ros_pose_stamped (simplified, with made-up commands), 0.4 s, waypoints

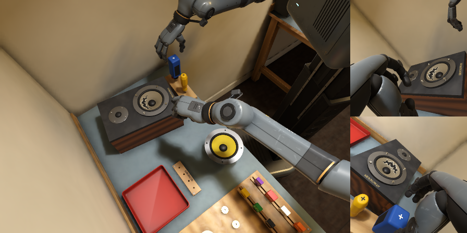R 496 -229 255, 0 0 -100, 94 33 0, 65, tips 17 6 124, 27 87 125, 6 87 125, -16 88 121. L 517 78 280, 27 -22 -94, -76 55 -35, 11, tips 17 -27 108, 26 -65 109, 6 -44 74, -13 -41 67. Base. Camera 558 442 928, -2 -48 -87, -98 19 -9
right_pose: {position: {x: 0.4964, y: -0.2287, z: 0.2553}, orientation: {x: 0.579, y: 0.815, z: -0.001, w: 0.002}}
right_gripper: {position: 0.0647}
right_thumb: {thumb_x: 0.0168, thumb_y: 0.0060, thumb_z: 0.1237}
right_index: {index_x: 0.0272, index_y: 0.0871, index_z: 0.1250}
right_middle: {middle_x: 0.0056, middle_y: 0.0872, middle_z: 0.1249}
right_ring: {ring_x: -0.0162, ring_y: 0.0877, ring_z: 0.1213}
left_pose: {position: {x: 0.5175, y: 0.0775, z: 0.2797}, orientation: {x: -0.444, y: 0.878, z: -0.163, w: 0.074}}
left_gripper: {position: 0.0109}
left_thumb: {thumb_x: 0.0175, thumb_y: -0.0271, thumb_z: 0.1076}
left_index: {index_x: 0.0256, index_y: -0.0655, index_z: 0.1092}
left_middle: {middle_x: 0.0056, middle_y: -0.0436, middle_z: 0.0745}
left_ring: {ring_x: -0.0131, ring_y: -0.0406, ring_z: 0.0665}
base: {forward: 0.0000, left: 0.0000, turn_left: 0.000}

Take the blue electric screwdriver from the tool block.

right_pose: {position: {x: 0.4950, y: -0.2299, z: 0.2394}, orientation: {x: 0.579, y: 0.815, z: -0.001, w: 0.002}}
right_gripper: {position: 0.0645}
right_thumb: {thumb_x: 0.0169, thumb_y: 0.0055, thumb_z: 0.1236}
right_index: {index_x: 0.0275, index_y: 0.0876, index_z: 0.1249}
right_middle: {middle_x: 0.0056, middle_y: 0.0870, middle_z: 0.1249}
right_ring: {ring_x: -0.0164, ring_y: 0.0879, ring_z: 0.1213}
left_pose: {position: {x: 0.5174, y: 0.0773, z: 0.2795}, orientation: {x: -0.444, y: 0.878, z: -0.163, w: 0.074}}
left_gripper: {position: 0.0110}
left_thumb: {thumb_x: 0.0173, thumb_y: -0.0277, thumb_z: 0.1078}
left_index: {index_x: 0.0256, index_y: -0.0658, index_z: 0.1093}
left_middle: {middle_x: 0.0056, middle_y: -0.0436, middle_z: 0.0746}
left_ring: {ring_x: -0.0132, ring_y: -0.0405, ring_z: 0.0661}
